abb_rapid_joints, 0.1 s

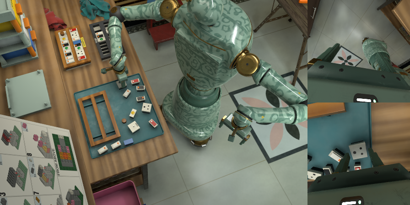R joints 64 59 -70 115 -145 105 40, 434 -286 813, 1 -1 -100, -35 -94 1, 57. L joints 63 93 -43 135 138 -118 83, 329 379 987, 0 0 -100, 0 -100 0, 110. Torso joints 271. Base. Camera 929 443 2214, -34 -32 -89, -70 72 1
T_ROB_R: MoveAbsJ [63.8,59.3,-69.8,114.7,-144.9,105.2,40.2], vmax, fine, tool0;
T_ROB_R: g_MoveTo 56.8;
T_ROB_L: MoveAbsJ [62.7,92.6,-42.8,135.0,137.7,-117.8,83.1], vmax, fine, tool0;
T_ROB_L: g_MoveTo 110.0;
Set_torso [271.0];
Set_base [0.0,0.0,0.0];

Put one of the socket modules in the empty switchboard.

T_ROB_R: MoveAbsJ [62.5,58.6,-70.3,113.6,-146.1,103.8,41.0], vmax, fine, tool0;
Set_base [0.0,-0.1,0.0];
